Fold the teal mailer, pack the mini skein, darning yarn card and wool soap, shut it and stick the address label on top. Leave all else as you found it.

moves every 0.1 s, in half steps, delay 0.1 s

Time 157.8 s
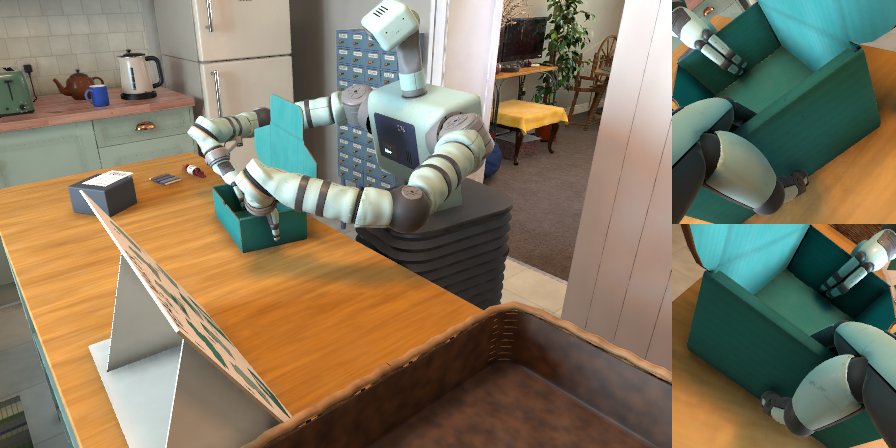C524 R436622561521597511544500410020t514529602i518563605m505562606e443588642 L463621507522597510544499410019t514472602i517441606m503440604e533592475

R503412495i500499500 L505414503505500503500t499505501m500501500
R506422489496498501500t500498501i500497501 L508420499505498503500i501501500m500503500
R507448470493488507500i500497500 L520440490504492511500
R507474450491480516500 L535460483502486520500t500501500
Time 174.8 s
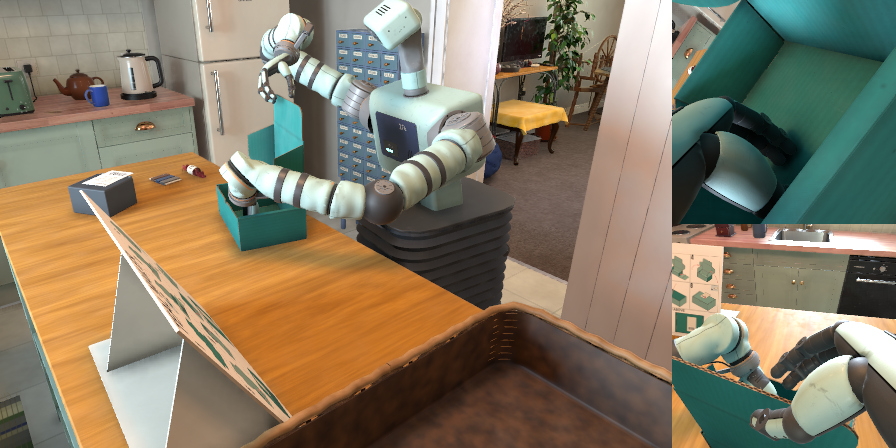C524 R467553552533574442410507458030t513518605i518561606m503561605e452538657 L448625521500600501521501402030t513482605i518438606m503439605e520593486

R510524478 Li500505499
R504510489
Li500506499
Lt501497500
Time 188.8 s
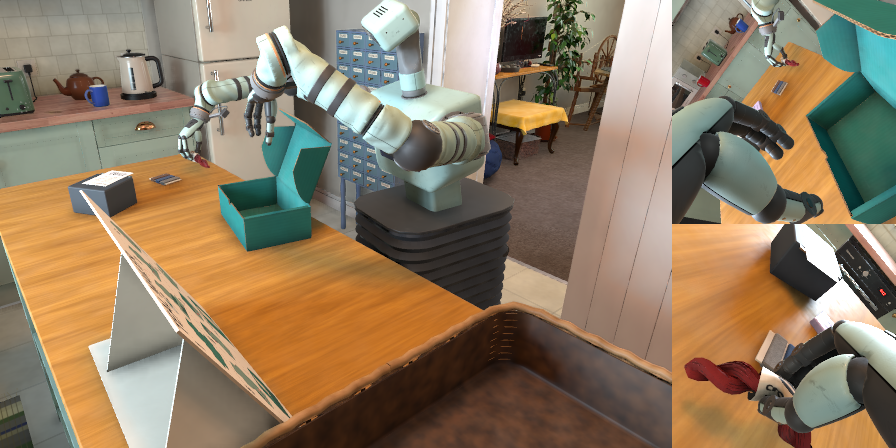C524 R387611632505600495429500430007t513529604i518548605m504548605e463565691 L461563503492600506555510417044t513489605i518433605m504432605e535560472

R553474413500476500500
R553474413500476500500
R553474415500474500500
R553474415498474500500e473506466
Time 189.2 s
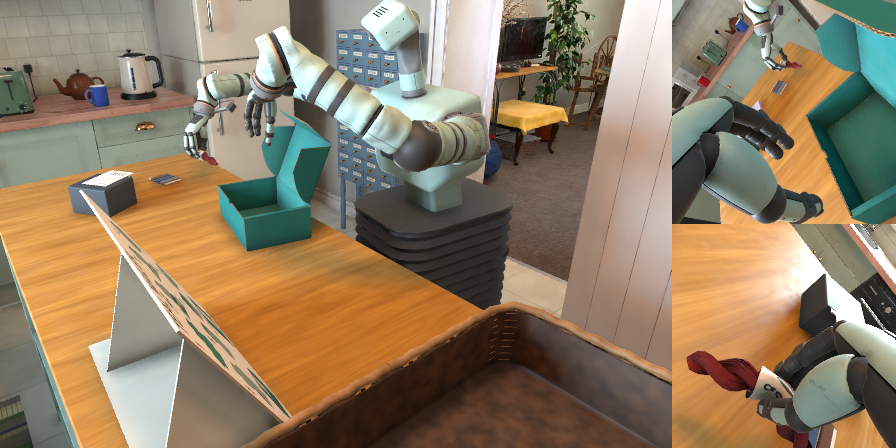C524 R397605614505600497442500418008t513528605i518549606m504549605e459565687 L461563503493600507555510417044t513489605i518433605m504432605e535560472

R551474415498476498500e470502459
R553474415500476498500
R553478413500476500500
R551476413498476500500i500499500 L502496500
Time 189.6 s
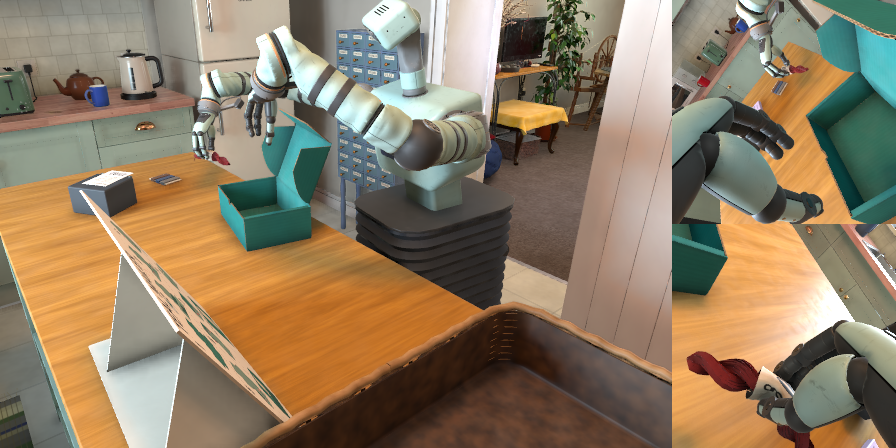C524 R409600596506600498459501409008t513528605i518549606m504549605e454565679 L461563503492600506555510417044t513489605i518433605m504432605e535560472

R551474415498474500500t500501500
R553474415500474500500
R553474415500476500500t500502500m500498500
R553474415498476500500
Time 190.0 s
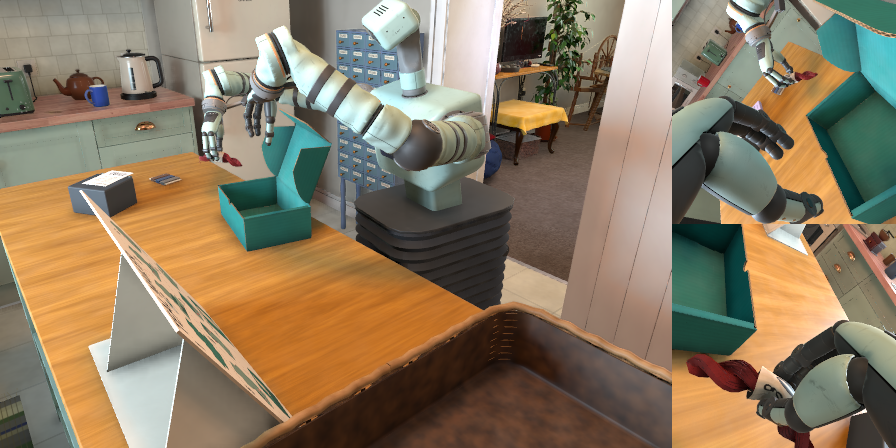C524 R420595576506600499477500403009t513527605i518549606m504549605e447566666 L461563503493600507555510417044t513489605i518433605m504432605e535560472

R551476415498476500500
R549476417500476500500t500503499
R545478428500478500500i500498499m500498499
R537482440498482498500
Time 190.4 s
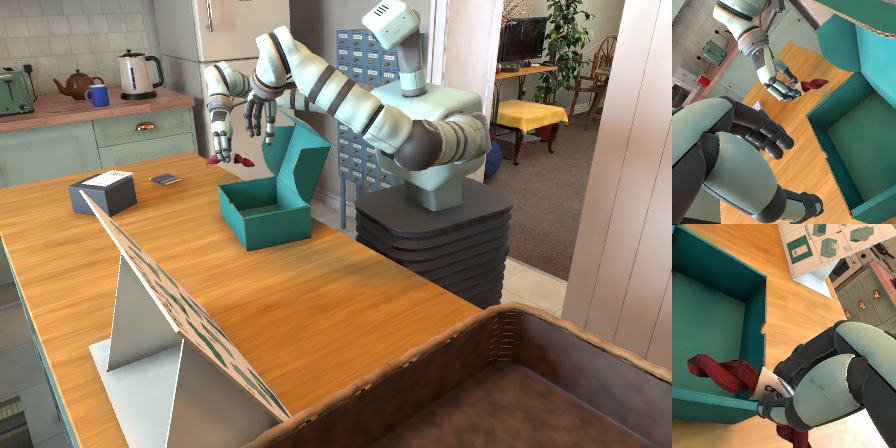C524 R431590557506600500496501400008t513528605i518549606m504548606e443566649 L461563502492600507555510417044t513489605i518433605m504432605e535560472

R529486458498488498500
R519490472498492500500
R510494488
R504496499
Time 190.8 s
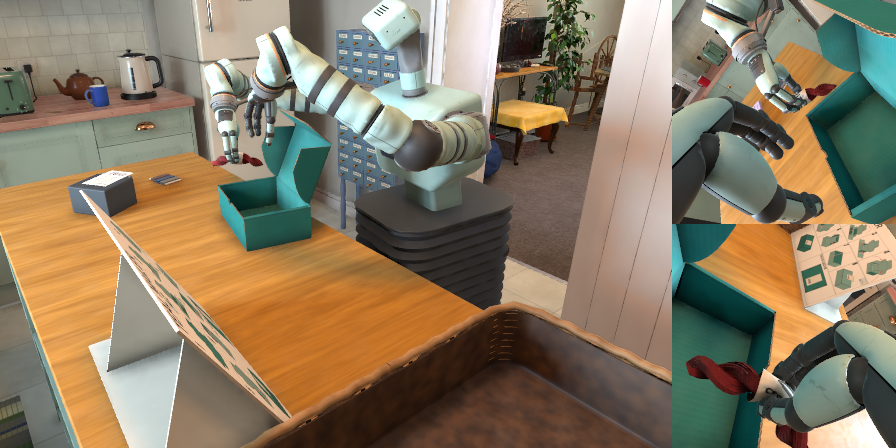C524 R437588547507600500506500400007t513528605i518548605m504548605e442565639 L461563502492599507555510417044t513489605i518433605m504432605e535560472

hold
hold
hold
hold
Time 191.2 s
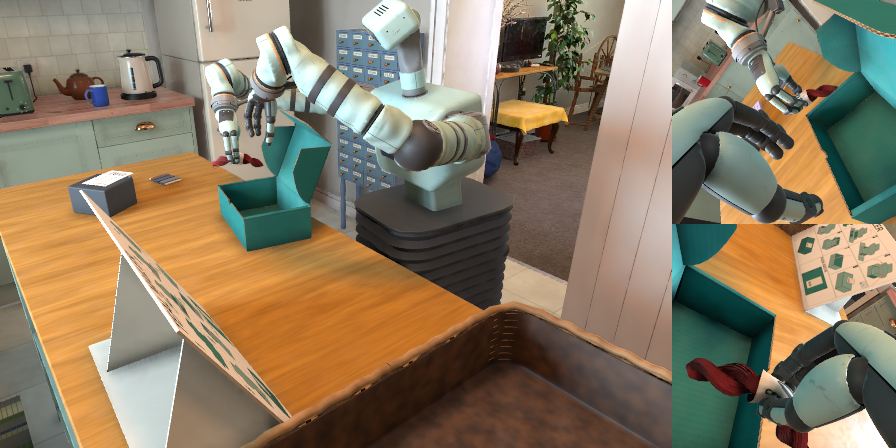C524 R437588546507600500506500400007t513528605i518548605m504548605e442565638 L461563502492599507555510417044t513489605i518433605m504432605e535560472

hold
R501498504 L501498504
hold
hold
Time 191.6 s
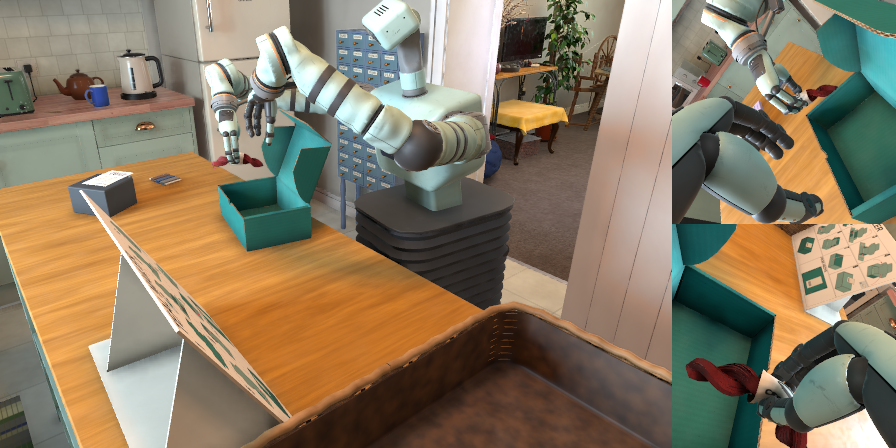C524 R437588546507600500506500400007t513528605i518548605m504548605e442565639 L461563503492599507555510417044t513489605i518433605m504432605e535560472

L502496502
hold
B500497503
B500490511
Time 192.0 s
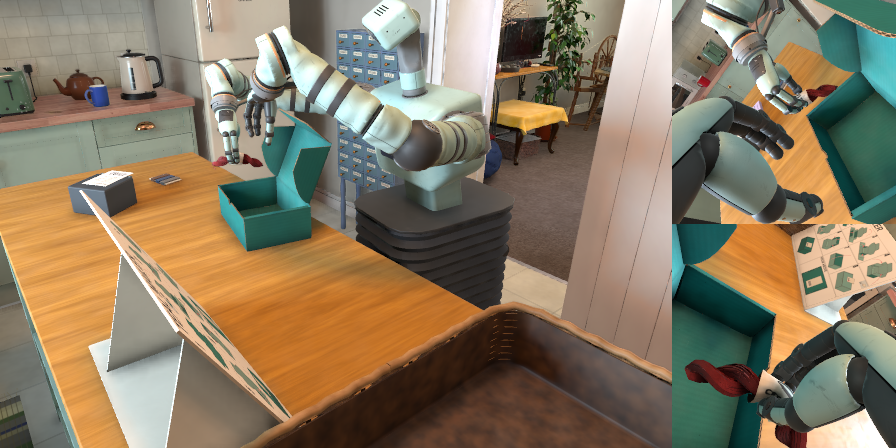C524 R437588547507600500506500400007t513528605i518548605m504548605e442565639 L461563503492599507555510417044t513489605i518433605m504432605e535560473

B500479523
R498496509500500500500 L500496508500500500500 B500467535
B500457545
B500449553
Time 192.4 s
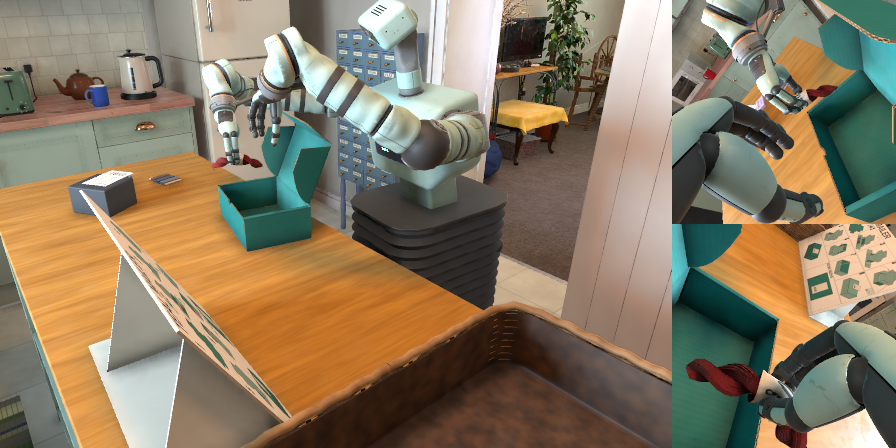C524 R437588545507600501513500401007t513528605i518548605m504548605e435565638 L464563502492599507560510421044t513489605i518433605m504432605e539560478

B500443560
B501439566
R502498500 B502436569
B502436569
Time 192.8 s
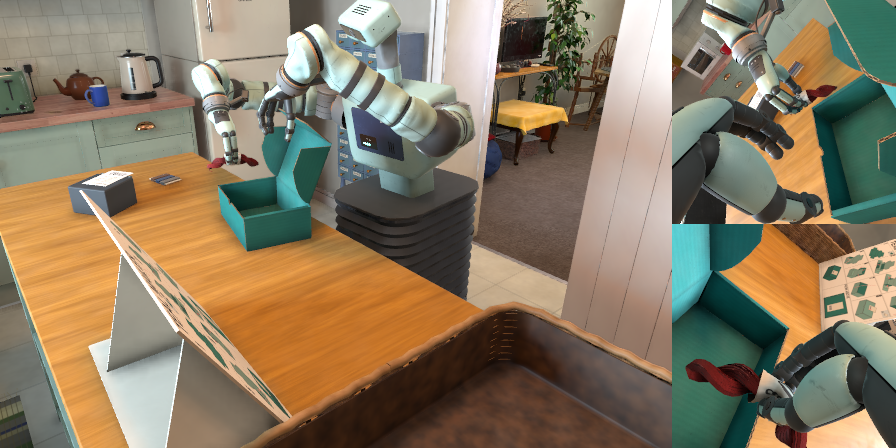C524 R436587544507600502531500405007t513528605i518548605m504547605e418565635 L470563508491599505573510433044t513489605i518433605m504432605e549560496

B502437567
B501441562
B501447556
B501455548
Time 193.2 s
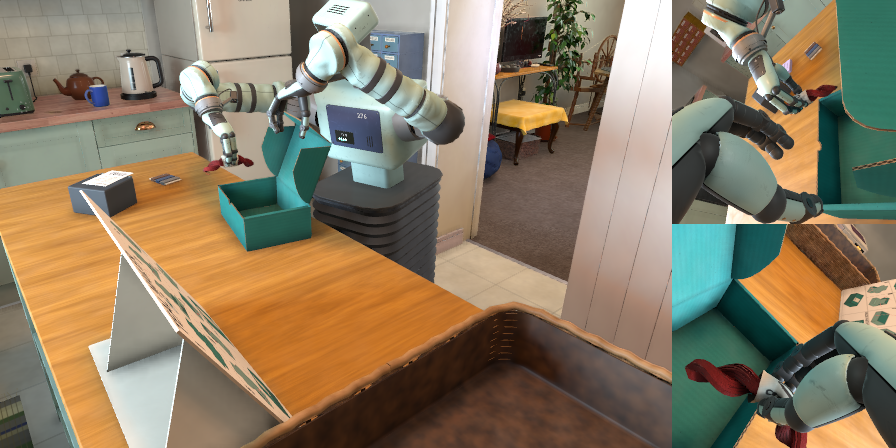C524 R434588542506600503549500413007t513528605i518548605m504547605e399565626 L475563513490599503586510449044t513489605i518433605m504432605e555560518

B500464539
B499474528
B500485516
hold
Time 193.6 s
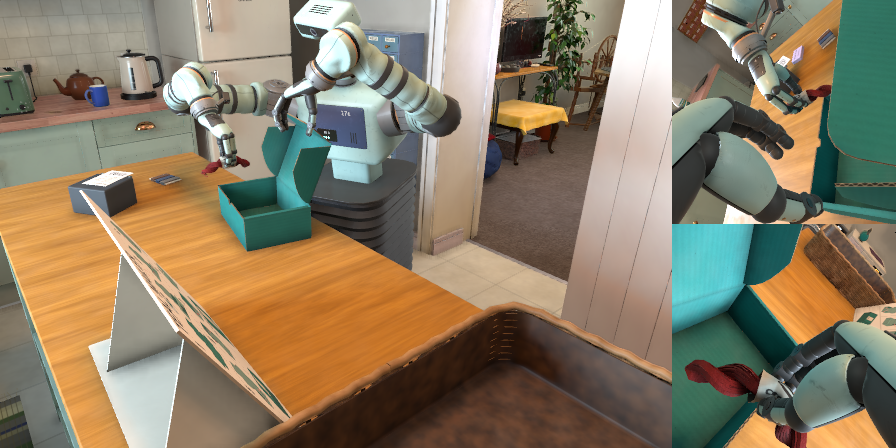C524 R434588540506600504560500420007t513528605i518548605m504547605e389565620 L477563517490599502591510460044t513489605i518433605m504432605e557560532

L506498499
hold
hold
hold
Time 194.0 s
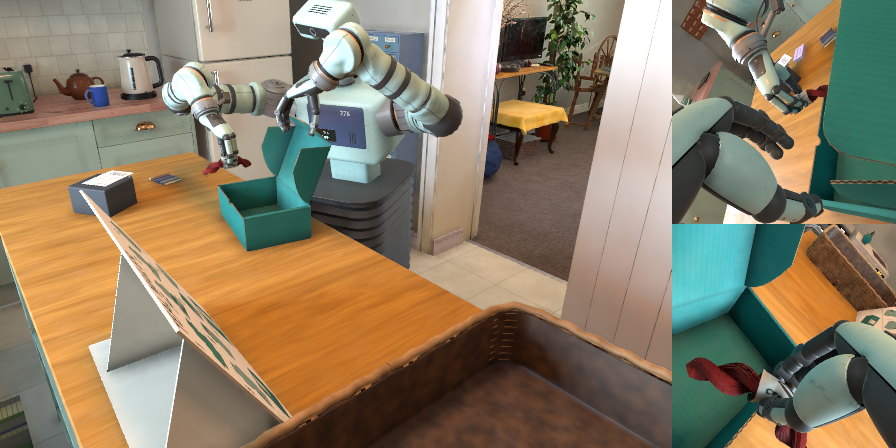C524 R435588540505600504561500420007t513528605i518548605m504547605e388565619 L479563516490599502592510461044t513489605i518433605m504432605e557560533

hold
hold
hold
R520504490
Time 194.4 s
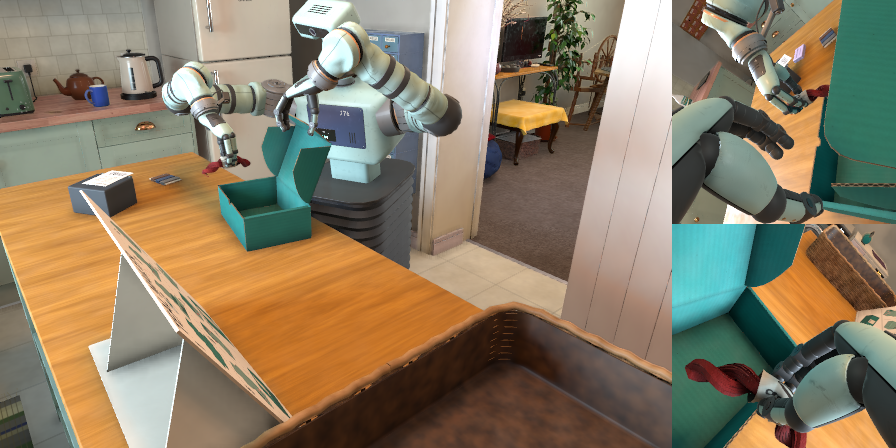C524 R434588540506600504561500420007t513528605i518548605m504547605e388565619 L478563517490599502592510461044t513489605i518433605m504432605e557560533

R541512480500498500500
R558520471
R568524463500496500500
R572524462
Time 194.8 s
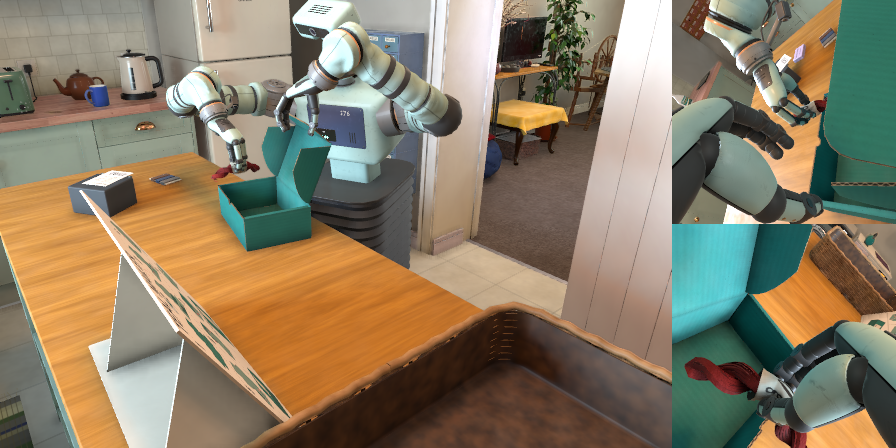C524 R442591536506600505561500421007t513528605i518548605m504547605e392566614 L478563516490599502592510461044t513489605i518433605m504432605e557560533

R569524465498498500500
R554518471498498500500
R539510480
R521504492498498498500
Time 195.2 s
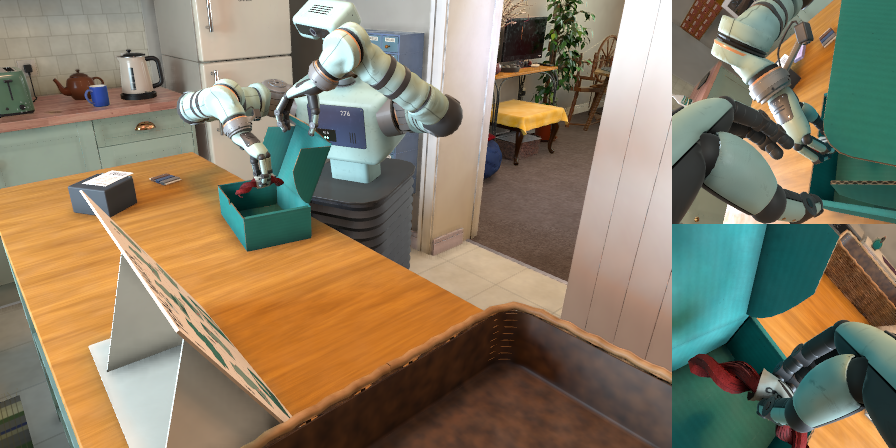C524 R456596527505600505563501422007t513528605i518548605m504547605e401569604 L478563516490599502592510461044t513489605i518433605m504432605e557560533

hold
R499498504
hold
hold
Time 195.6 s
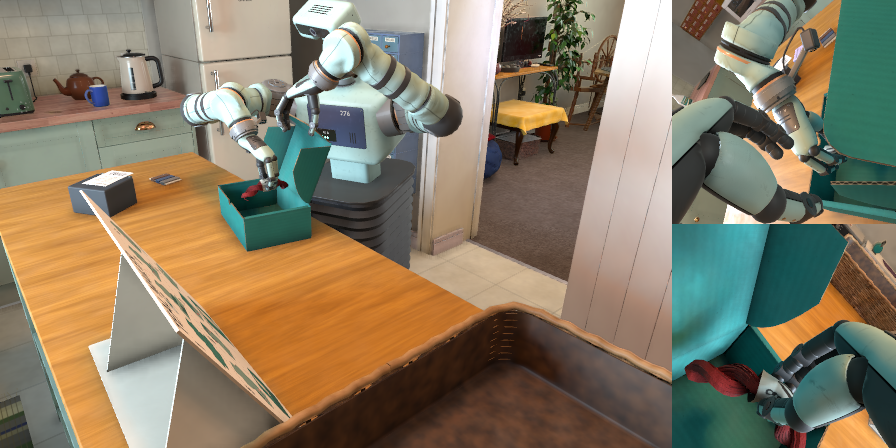C524 R459597526506600504564500423007t513528605i518548605m504547605e403569602 L478563516490599502592510461044t513489605i518433605m504432605e557560533

hold
hold
hold
R499524504
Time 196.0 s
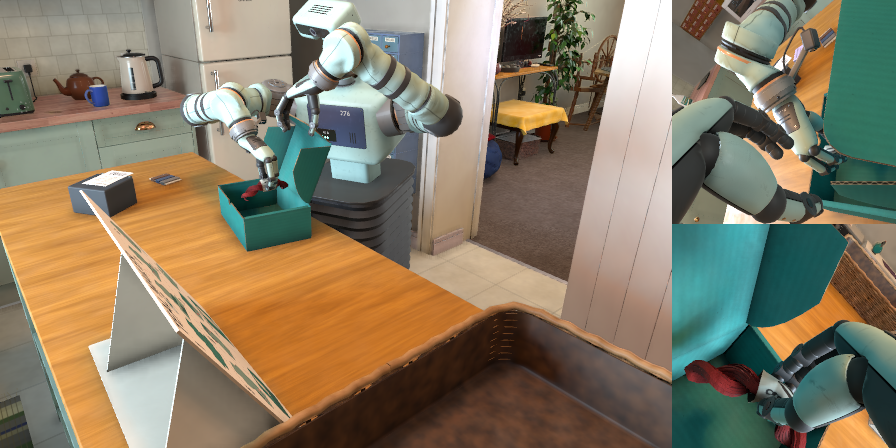C524 R459597526506600504564500423007t513528605i518548605m504547605e403569602 L478563516490599502592510461044t513489605i518433605m504432605e557560533

R499552504500498500500
R498568502500496500500
R500572502
R501562504
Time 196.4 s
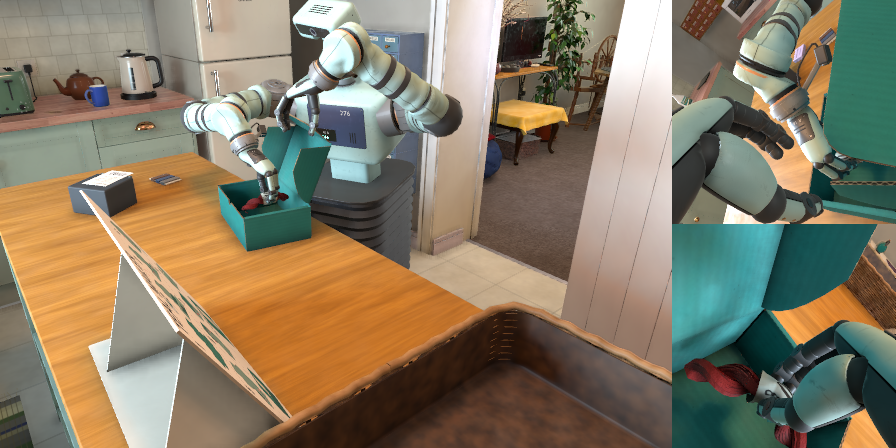C524 R458607526506600505565500424007t513528605i518548605m504547605e402576603 L478563516490599502592510461044t513489605i518433605m504432605e557560533

R501548504
R501536504
R501526504
R500512502
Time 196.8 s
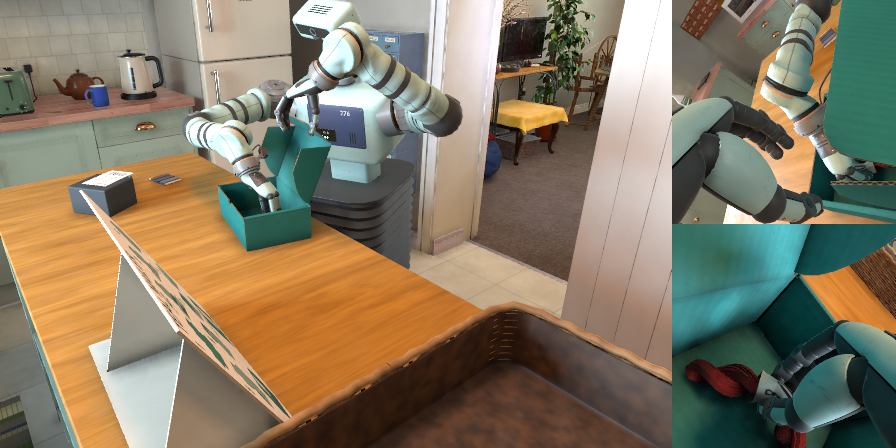C524 R458620526506600505565500424007t513528605i518548605m504547605e402583603 L478563516490599502592510461044t513489605i518433605m504432605e557560533

hold
hold
R501496504
Ri500499500
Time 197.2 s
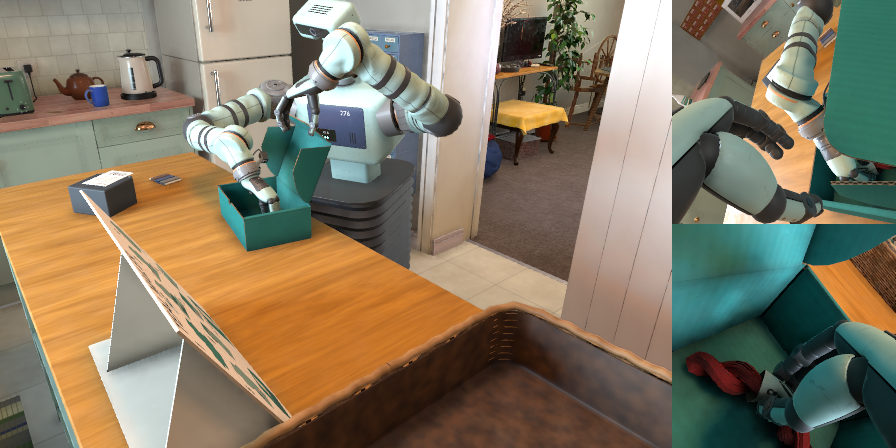C524 R458622526506600505565500424007t513528605i518548605m504547605e403584603 L478563516490599502592510461044t513489605i518433605m504432605e557560533

Rt500499500i500503500m500503500
Rt500493500i500510500m500510500
Rt500489500i500513500m500514500
Rt500489500i500512500m500512500
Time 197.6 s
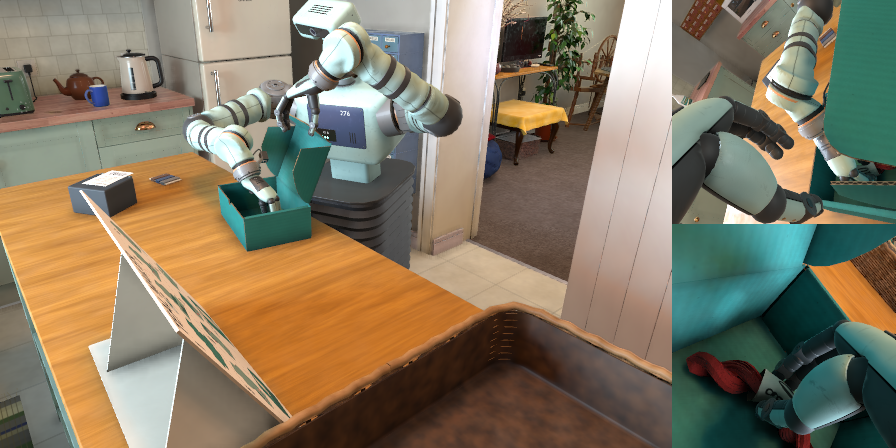C524 R459621526506600505565500424016t513525605i518553605m504553605e402584603 L478563516490599502592510461044t513489605i518433605m504432605e557560533

Rt500493500
Ri500503500
hold
hold
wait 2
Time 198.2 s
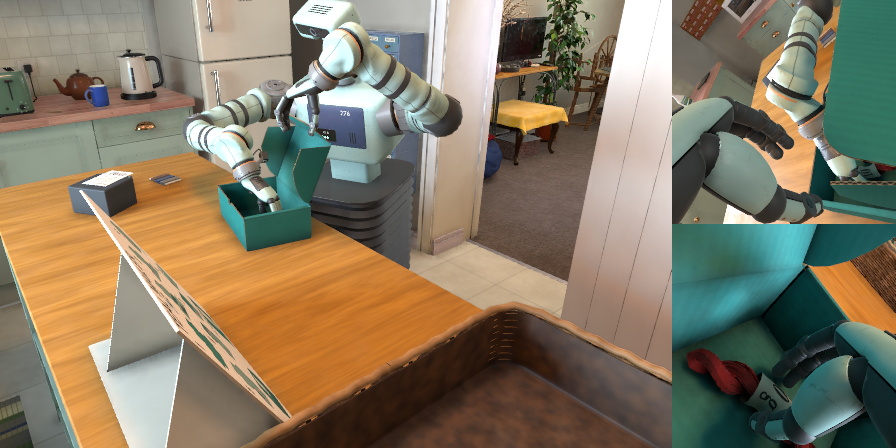C524 R459621526506600505565500424034t512516605i518563605m504562605e402584603 L478563516490599502592510461044t513489605i518433605m504432605e557560533

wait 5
R500492502
R500466502
R500434502
R501414504
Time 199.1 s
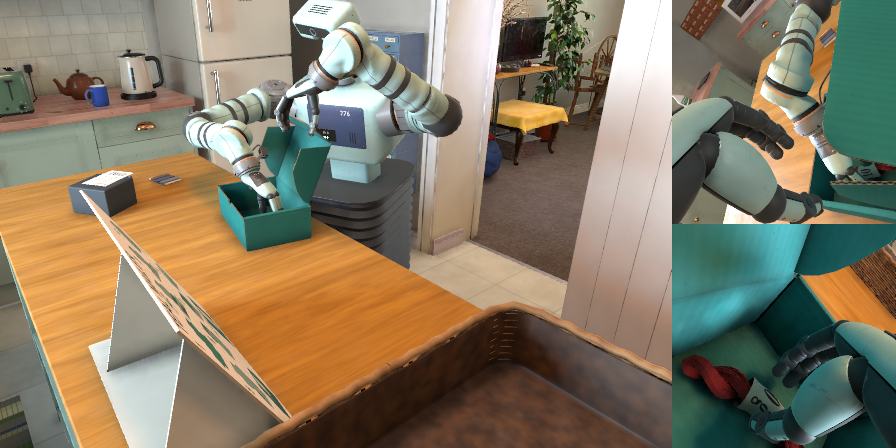C524 R459617526506600505565500424034t512516605i518563605m504562605e402583603 L478563516490599502592510461044t513489605i518433605m504432605e557560533

R499408504
R501422504
R500442502
R500468502
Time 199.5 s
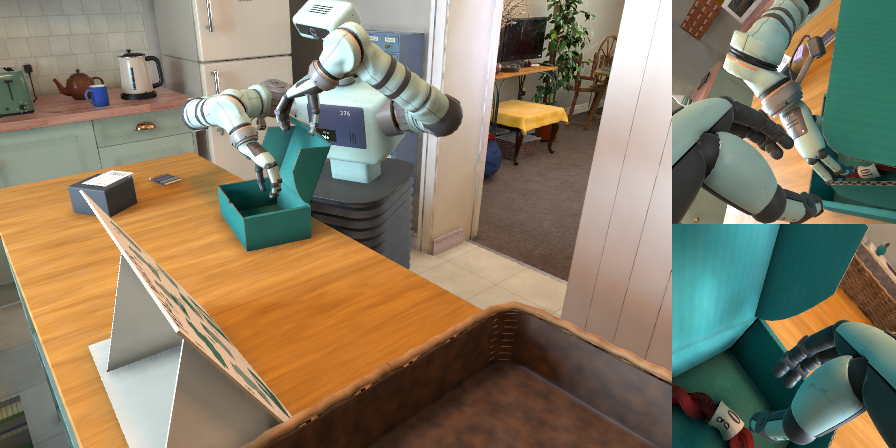C524 R459600526506600504565500424034t512516605i518563605m504562605e403572602 L478563516490599502592510461044t513489605i518433605m504432605e557560533

hold
hold
R498496502
R497496505500502500500t500498500i500502500m500502500
R487494517500506500500t500493500i500507500m500507500
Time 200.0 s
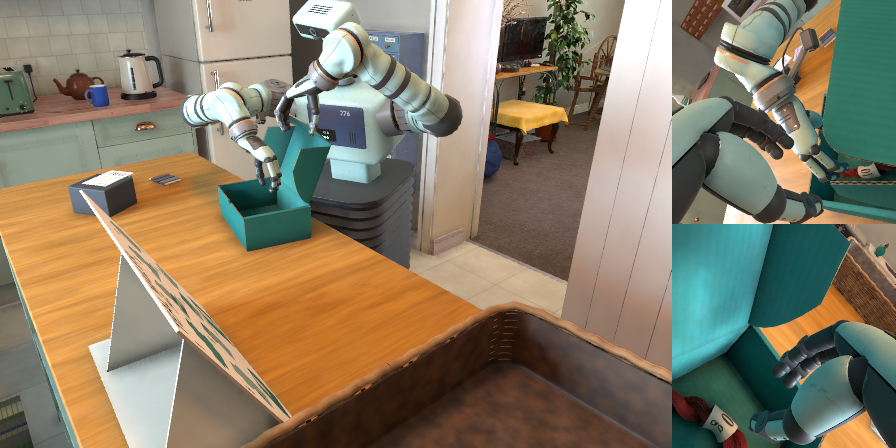C524 R458597526506600505565500424034t512516605i518563605m504562605e403570602 L478563516490599502592510461044t513489605i518433605m504432605e557560533

R472492534500512500500t500487500i500513500m500513500
R453490552500520500500t500483500i500517500m500517500
R439488563500524500500t500482499i500518499m500518499e441482564
R434486570500526500500i500512499
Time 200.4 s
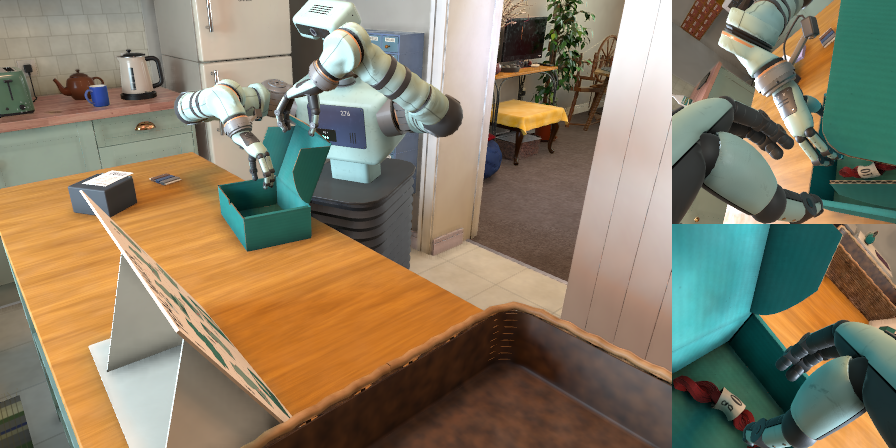C524 R452596532506600504558500418056t512505605i518574606m504574606e396569609 L479563516490599502592510461044t513489605i518433605m504432605e557560533

R432484572500528500500
R432484572502528500500i500502500m500503500
R432486572502528500500
R432486572502528500500
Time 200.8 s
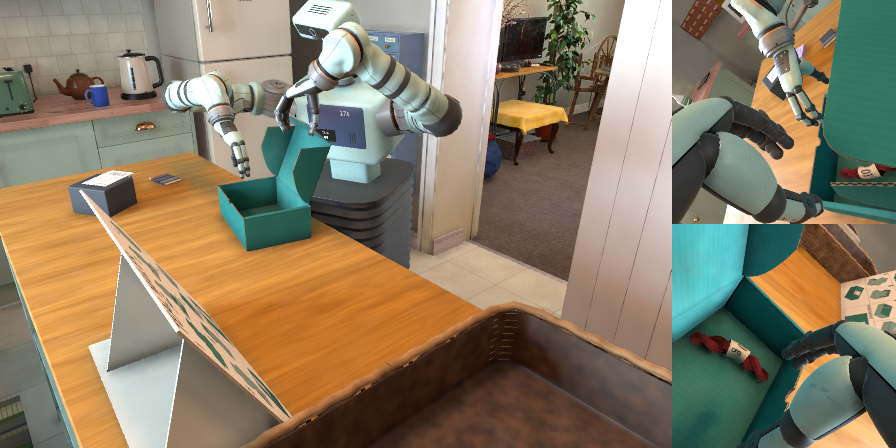C524 R438593547507600502539499408080t512493604i518586605m503586605e383564627 L478563516490599502592510461044t513489605i518433605m504432605e557560533

R432486572502528502500
R430490572502528502500
R430494572502530500500
R432498570502530500500
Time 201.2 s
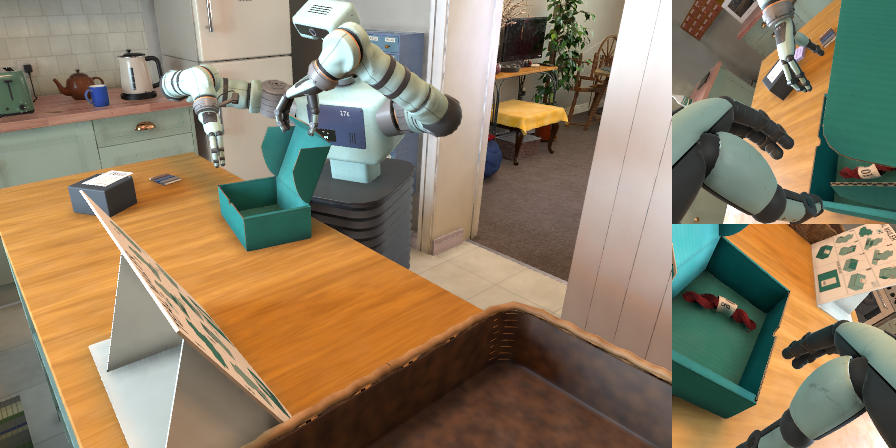C524 R422591563507600501519499402080t512493604i518587605m503587605e377559648 L478563516490599502592510461044t513489605i518433605m504432605e557560533

R432502570502528500500
R434508572500528500500
R434514572500528502500
R434518570502528502500
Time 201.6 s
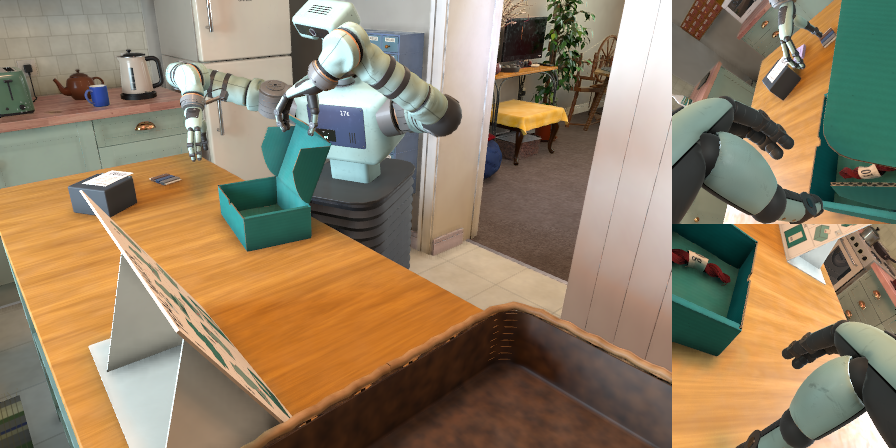C524 R407593578507600499497499400080t512493604i518587605m503587605e377555671 L478563516490599502592510461044t513489605i518433605m504432605e557560533

R435522567502528500500
R437526567502526500500
R437528567502526502500
R437528567500528502500
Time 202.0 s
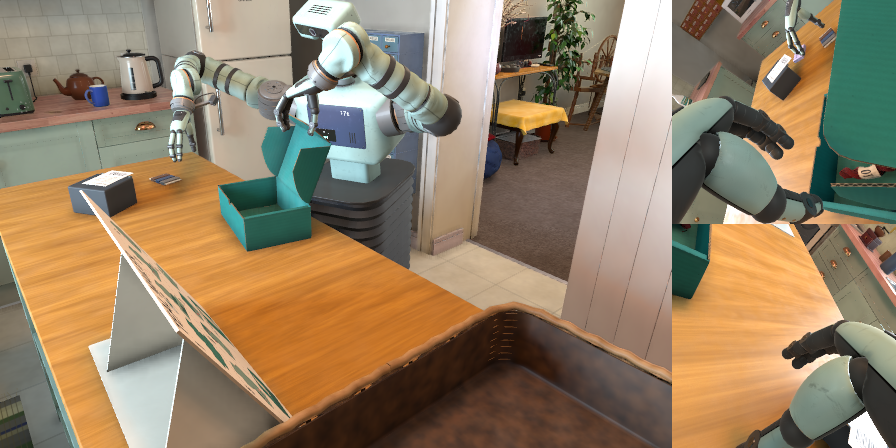C524 R392598593507600498476500403080t512493604i518587605m503587605e384550690 L478563517490599502592510461044t513489605i518433605m504432605e557560533

R437526567500528500500
R437526567500526500500
R437528567500526502500e528488531
R443526564502526502500e523494524
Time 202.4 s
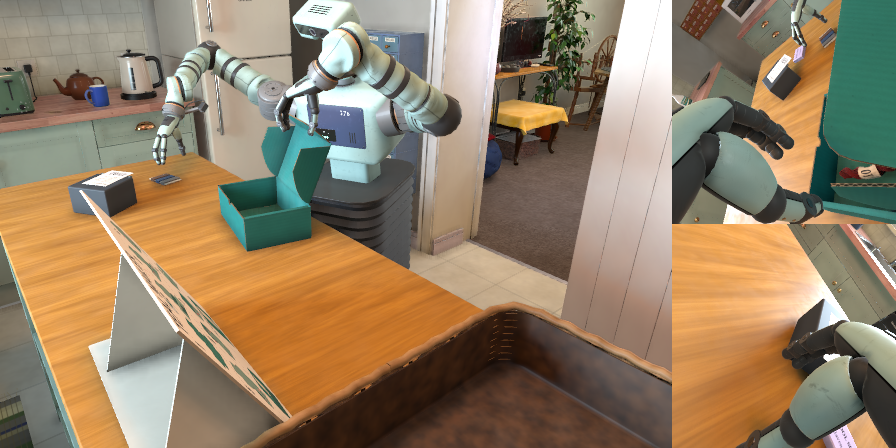C524 R378605607507600496456499410080t512493604i518587605m503587605e394544702 L478563517490599502592510461044t513489605i518433605m504432605e557560533

R450522556502522500500
R461516542500516500500
R475508527500512502500
R490502514
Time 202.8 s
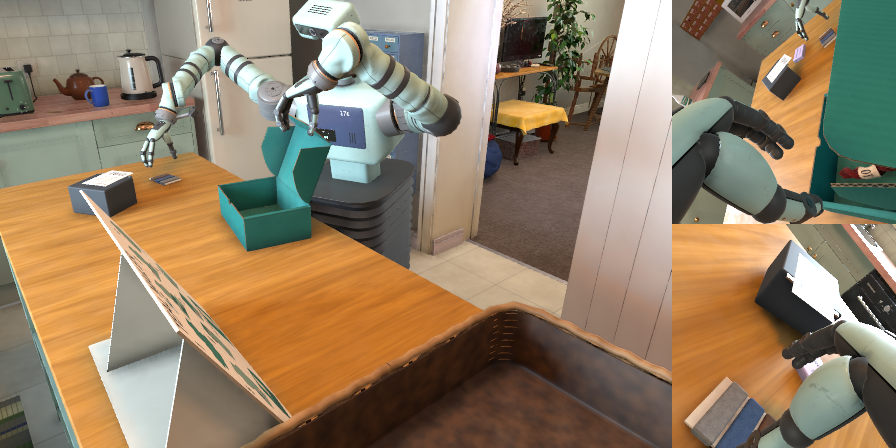C524 R366611619506600495442500419080t512493604i518587605m503587605e399542707 L478563517490599502592510461044t513489605i518433605m504432605e557560533

hold
R502496502
hold
R502500502
R505518503
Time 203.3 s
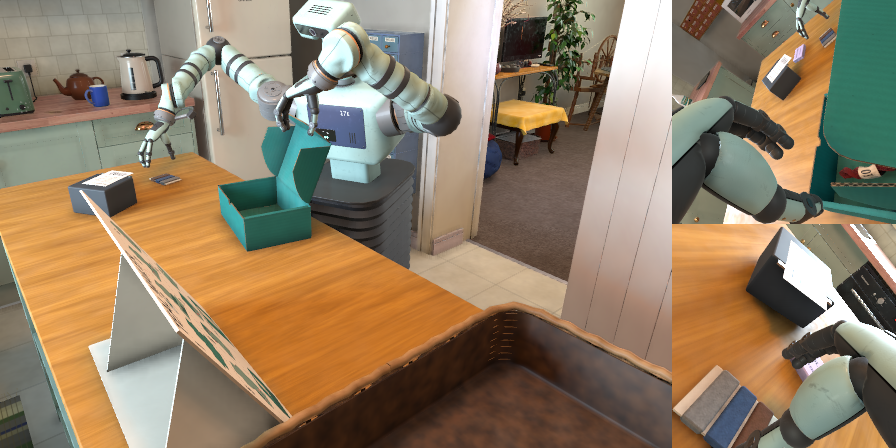C524 R364611621505600496440500420080t512493604i518587605m503587605e399541707 L478563517490599502592510461044t513489605i518433605m504432605e557560533

R505538503500502500500
R505542503
R505538503
R502532502
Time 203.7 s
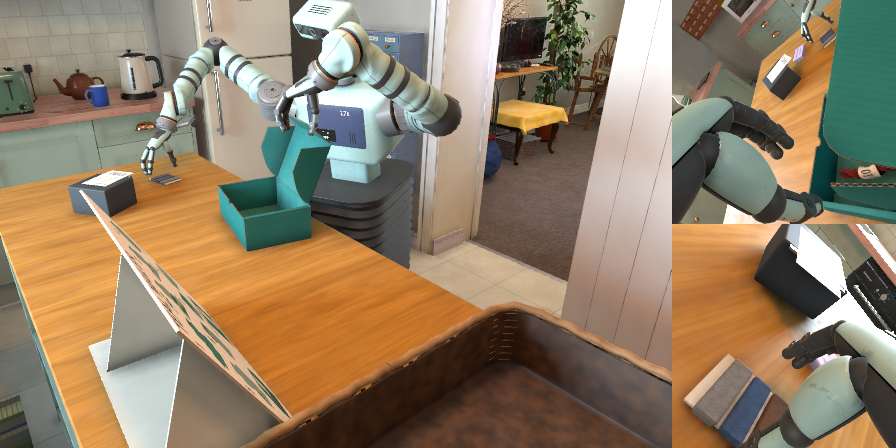C524 R365619621505600496439500421080t512493604i518587605m503587605e397542705 L478563517490599502592510461044t513489605i518433605m504432605e557560533

R502528502
R502514502
R502502502
hold
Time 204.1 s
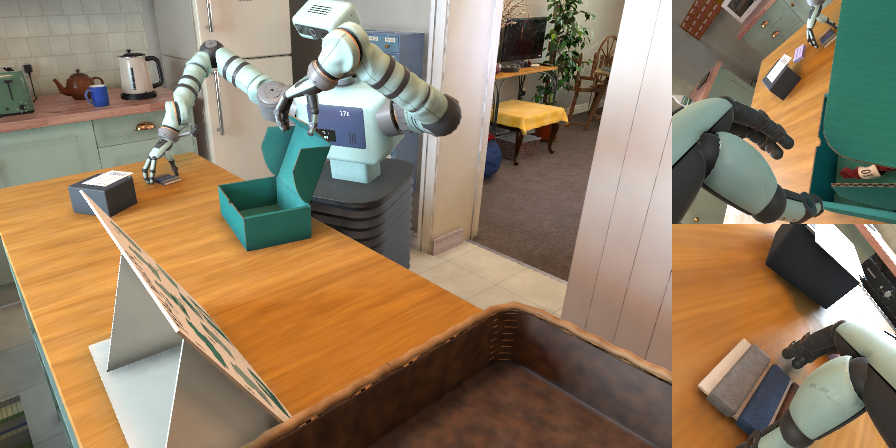C524 R365625621505600496439500421080t512493604i518587605m503587605e395543703 L478563517490599502592510461044t513489605i518433605m504432605e557560533

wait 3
R502496500
R504496499
hold
hold
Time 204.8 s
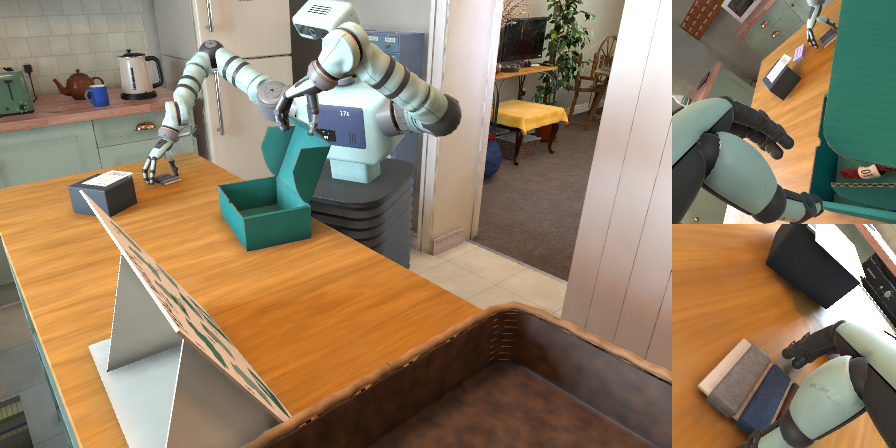C524 R365625621505600496439500421080t512493604i518587605m503587605e395544703 L478563517490599502592510461044t513489605i518433605m504432605e557560533

hold
Rt500507500i500494500m500495500
hold
Ri500495500m500495500
Rt500506500i500495500m500495500
Rt500507500i500494500m500495500
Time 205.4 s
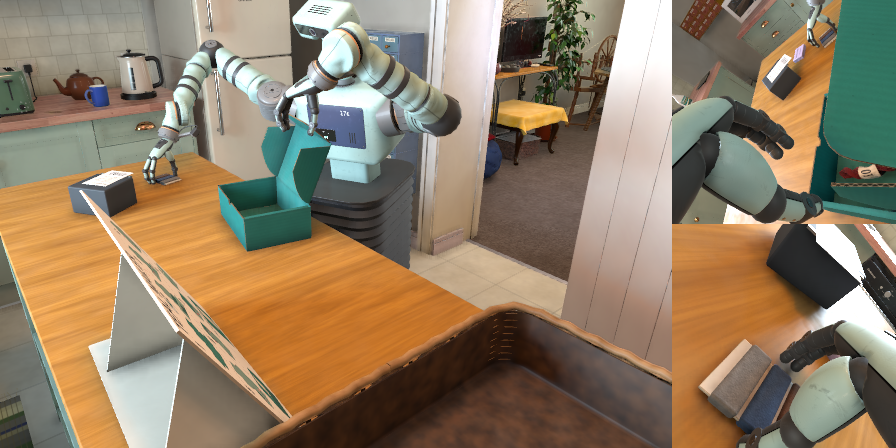C524 R365625621505600496439500421069t513499604i518581605m504582605e395544703 L478563517490599502592510461044t513489605i518433605m504432605e557560533

Rt500507500m500495500
Rt500506500i500495500m500495500
Rt500506500i500494500m500495500
Rt500500501i500499500m500495500
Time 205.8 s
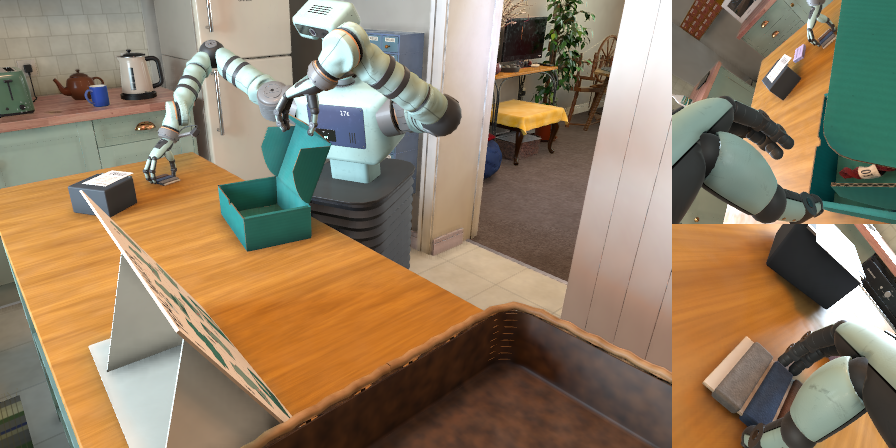C524 R365625621505600496439500421058t512506604i518575605m504577605e395544703 L478563517490599502592510461044t513489605i518433605m504432605e557560533

Rm500495500
Rt501505500i500497500m500499500
Rt501513499i500493500m500499500
Rt501518499i500490500m500498500
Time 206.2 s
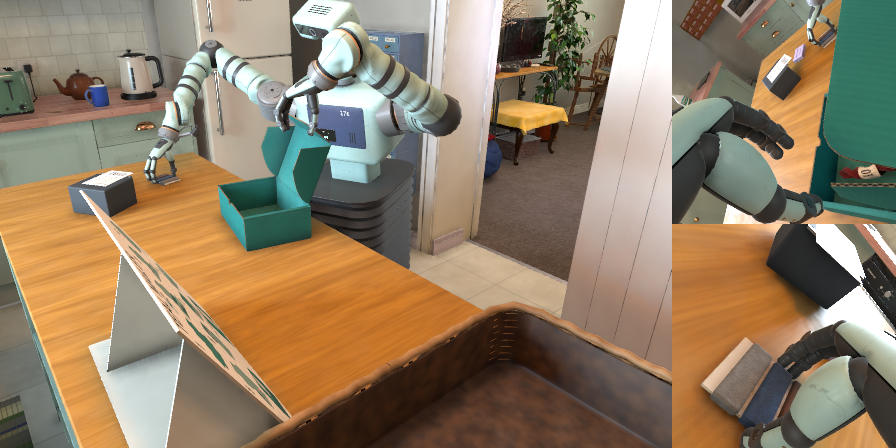C524 R365625621505600496439500421057t512504605i518574605m504573605e395544703 L478563517490599502592510461044t513489605i518433605m504432605e557560533

Rm500496500
Ri499490500
Ri499489500m500495500
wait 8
R502470502
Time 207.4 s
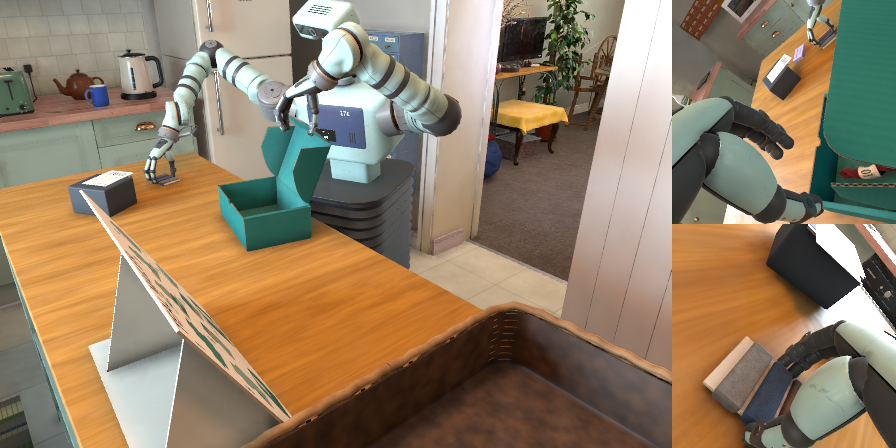C524 R365625621505600496439500421054t513507605i518574605m504574606e395544703 L478563517490599502592510461044t513489605i518433605m504432605e557560533

R504442499
R510432490500496500500e512496512
R522432475500490500500
R536446452500480500500
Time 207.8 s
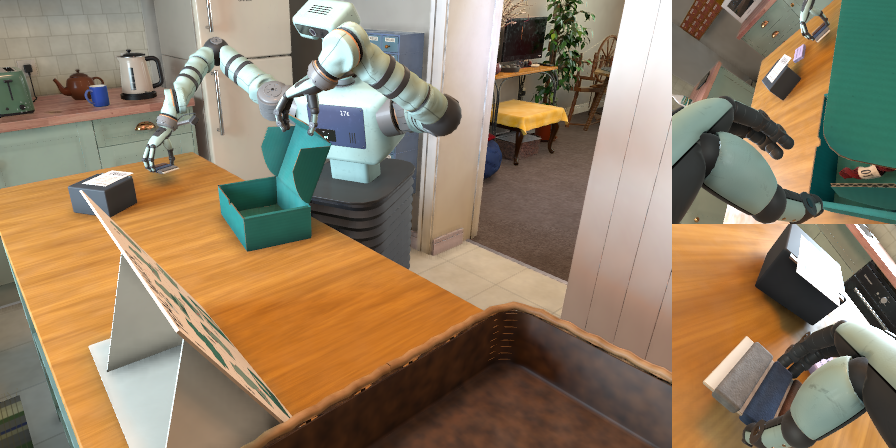C524 R367614619505600496441500419054t513507605i518574605m503574606e398542706 L478563517490599502592510461044t513489605i518433605m504432605e557560533

R550462431500472500500
R556470422500468498500
R558472422500468498500
R558470422498468500500t500515498m500495499
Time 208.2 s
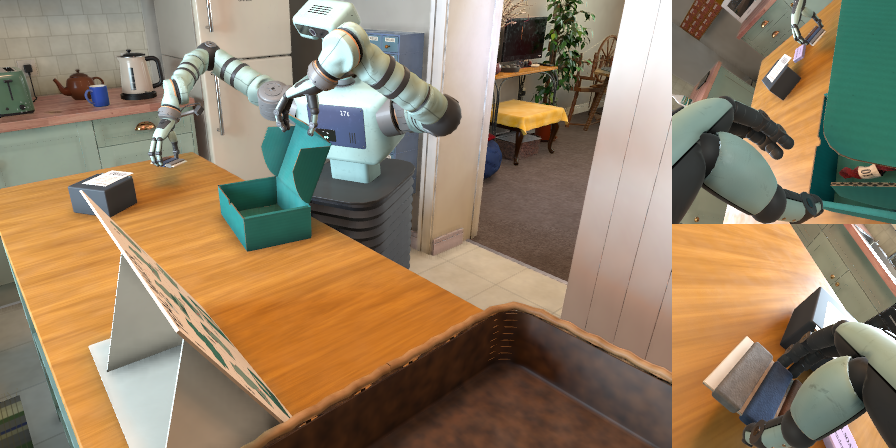C524 R377606604507600498459501409054t513507605i518574605m503574606e392545700 L478563516490599502592510461044t513489605i518433605m504432605e557560533

R559470424498468500500
R558470422498468500500
R558470422498468500500
R558472422500468500500e466528405
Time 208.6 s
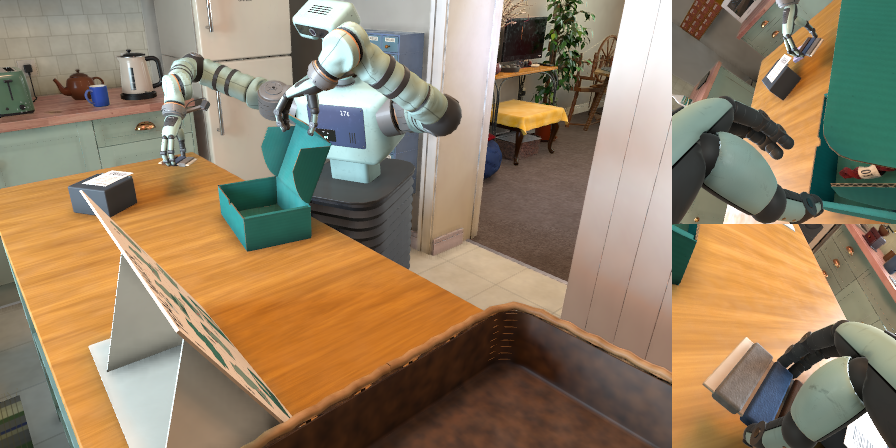C524 R390600587507600499483500401054t512507604i518574605m503574605e382552686 L478563517490599501592510461044t513489605i518433605m504432605e557560533

R558472422500468500500e473526401
R560470421498468500500e481526400
R559472424498468498500e491522398
R561472425498468498500e501514396
